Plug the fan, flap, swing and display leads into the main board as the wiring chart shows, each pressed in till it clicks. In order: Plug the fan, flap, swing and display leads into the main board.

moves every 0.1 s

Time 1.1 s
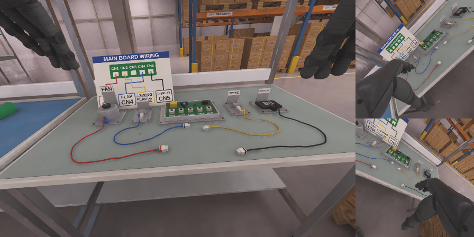C532 R539511278500600500513500599096t515488623i521606624m504606625r487607622l472604602e602500233 L451507294500600500487500401096t515512623i521394624m504394625r487393622l472396602e389509256 E508510

R500499499 L500499499
B503497502
B510491506
L502499500 B519482513
B528473518
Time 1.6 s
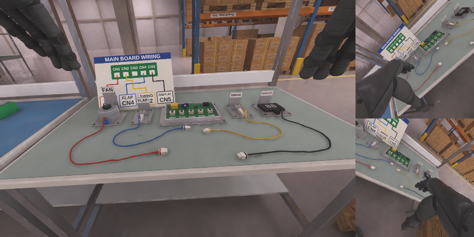C531 R539511278500600500513500599096t515488623i521606624m504606625r487607622l472604602e602501232 L452507295500600500487500401096t515512623i521394624m504394625r487393622l472396602e389509256 E509510

B536465523
B542461526
B545458529
B545458529
B544459528
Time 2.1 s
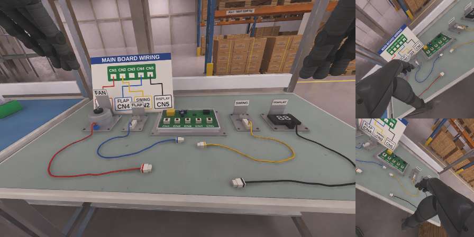C532 R539511278500600500513500599096t515488623i521606624m504606625r487607622l472604602e600500230 L451507294500600499487499401096t515512623i521394624m504394625r487393622l472396602e387509255 E508510

B540463525
B533469522
R498498497 B526475518
B517483511
B508493505
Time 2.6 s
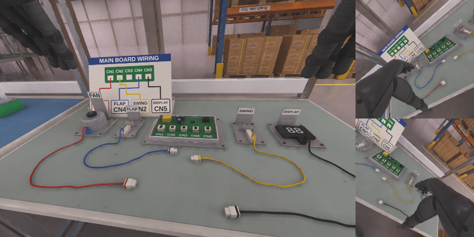C532 R539511277500600500513501599096t515488623i521606624m504606625r487607622l472604602e601500232 L451507294500600499487499401096t515512623i521394624m504394625r487393622l472396602e388508254 E508510

hold
hold
hold
hold
hold
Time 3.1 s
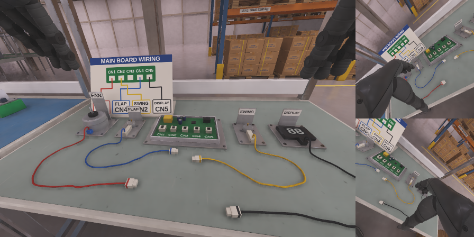C532 R539511278500600500513500599096t515488623i521606624m504606625r487607622l472604602e602500234 L451507294500600499487499401096t515512623i521394624m504394625r487393622l472396602e389509256 E508510

hold
hold
hold
hold
hold
E496506
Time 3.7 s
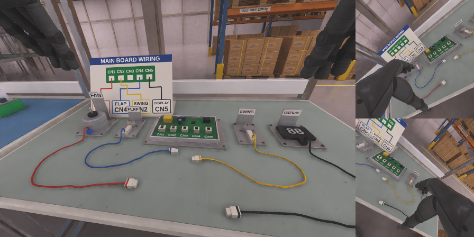C532 R539511278500600500513500599096t515488623i521606624m504606625r487607622l472604602e602500234 L451507294500600500487500401096t515512623i521394624m504394625r487393622l472396602e389509256 E508510

E485526
E472548
E466559
E472548
hold
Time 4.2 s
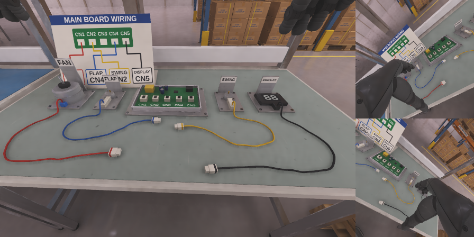C543 R533506283500600500503500600096t515488623i521606624m504606625r487607622l472604602e600496246 L444503291500600500497500400096t515512623i521394624m504394625r487393622l472396602e387504246 E502521

hold
hold
hold
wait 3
Rm500497500
Ri498500500m500480498r500487501l500497502
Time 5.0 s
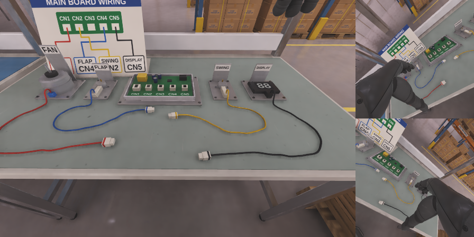C546 R531505285500600500500500600096t515488623i521606624m504606625r487607622l472604602e599494250 L442501289500600500501500400096t515512623i521394624m504394625r487393622l472396602e386503243 E500525

Ri496500500m501453483r500460494l502476507
Ri495500500m502444459r502439468l506444494
Rm502461454r503450451l507439465
Ri498500500m501485468r502476453l504463454
Rr501496474l501491465
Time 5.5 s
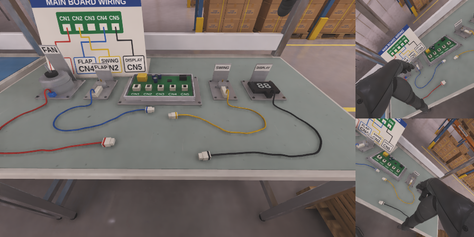C546 R531505285500600500500500600071t515488623i516604624m506544578r490540576l479538575e599494250 L442501289500600500501500400096t515512623i521394624m504394625r487393622l472396602e386503243 E500525

Rm500500496r500500491l500500488
Rl501500498
Rr500500499l501500498 Lm500503500
Li498500500m500520498r500513502l500503502
Li496500500m500547483r501546492l502524507
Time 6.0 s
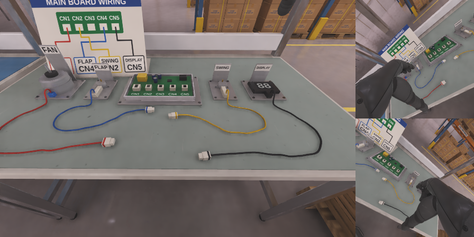C546 R531505285500600500500500600072t515488623i515605624m506544574r490540566l479538561e599494250 L442501289500600499501499400096t515512623i521394624m504400625r487396622l472396603e386503243 E500525

Li495500500m502555459r502561468l506556494
Rl500501499 Lm502539454r502549450l507561465
Li498500500m502515468r502521458l504538454
Ll501509465
Lm500501496l500499488
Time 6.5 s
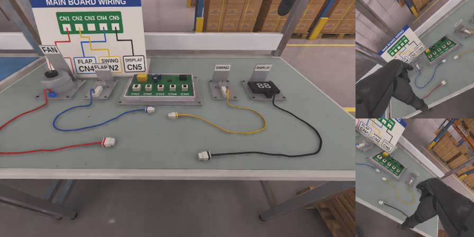C546 R531505285500600500500500600072t515488623i515605624m506544574r490540566l479539560e599494250 L442501289500600500501500400071t515512623i516395624m506456577r490460573l478463569e386503243 E500525

Rt500501500i500499500 Lt500499500i500501500r500500494l501499495
Rt500506502i500494502 L500505500500500498500t500494501i500507501m500500499
Rt500512501i500489501 L499514501500500495500t500489501i500511501
Rt500515501i500485501 L497526504500499491500t500485501i500514501
Ri500488500 L495536506501499487500t500487500i500514500
